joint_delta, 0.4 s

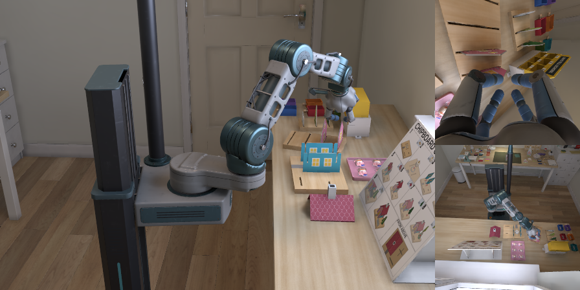R joints 21 -61 33 86 -18 23 31, 601 395 146, 26 59 -77, 86 22 46, 31, tips 0 -25 158, 24 0 158, 0 25 158, -24 0 158. Torso joints 542. Base. Camera 109 -1387 856, 2 91 -42, 100 -3 -2

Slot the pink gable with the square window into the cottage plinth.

R505493532521505447481500t500500500i500500500m500500500r500500500
